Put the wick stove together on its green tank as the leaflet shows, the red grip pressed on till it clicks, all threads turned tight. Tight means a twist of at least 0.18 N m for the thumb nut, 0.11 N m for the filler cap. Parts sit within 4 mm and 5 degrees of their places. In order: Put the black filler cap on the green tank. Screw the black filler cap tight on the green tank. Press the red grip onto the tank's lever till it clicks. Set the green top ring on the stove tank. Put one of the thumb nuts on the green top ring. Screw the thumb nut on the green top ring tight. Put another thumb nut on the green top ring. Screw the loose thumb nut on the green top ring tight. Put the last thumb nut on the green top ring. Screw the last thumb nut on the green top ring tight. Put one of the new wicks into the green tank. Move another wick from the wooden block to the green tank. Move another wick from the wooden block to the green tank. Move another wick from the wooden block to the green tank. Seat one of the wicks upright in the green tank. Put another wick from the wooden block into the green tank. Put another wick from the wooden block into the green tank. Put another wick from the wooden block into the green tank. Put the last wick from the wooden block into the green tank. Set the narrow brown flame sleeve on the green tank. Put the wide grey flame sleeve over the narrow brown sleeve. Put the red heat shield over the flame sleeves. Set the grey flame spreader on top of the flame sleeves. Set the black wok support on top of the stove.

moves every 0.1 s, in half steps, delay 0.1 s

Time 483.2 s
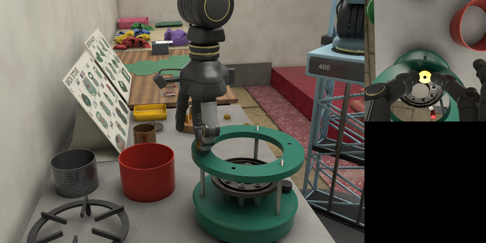C523 R508586428498600500488500599019t500478675i530595676m500519677r470595676e591449476

R498500502500598500500t500518493m500473488
R500500502500588500500t500506498m500490497
R500500502500576500500t500499500m500499500
R498500502500546500500m500501500
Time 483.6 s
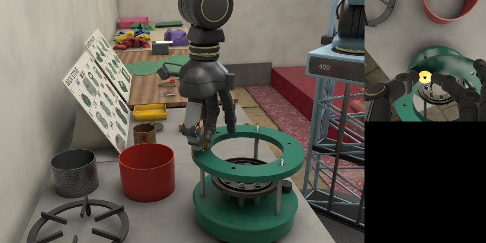C523 R508586428498600501552500585020t500477675i530595676m500520677r470595676e596452469

Rt500500499
Rt500500499m500500499
Rt500497500m500501499
Rt500495500m500503499
Rm500504500
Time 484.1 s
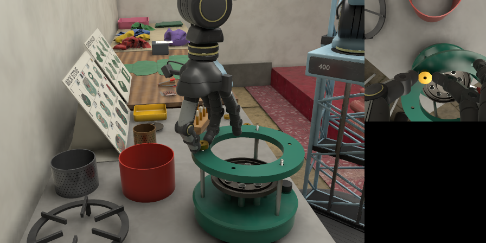C523 R507586428498600501563500577024t500475675i530595676m500522677r470595676e598453467

R502498500500494500500t500498500i500507497r500507497
R502496500500480500500t500499501i500517491m500503501r500516491
R502492500500460498500t500499501i500517490r500517490
R500492500500434498500i500514490m500502501r500516490
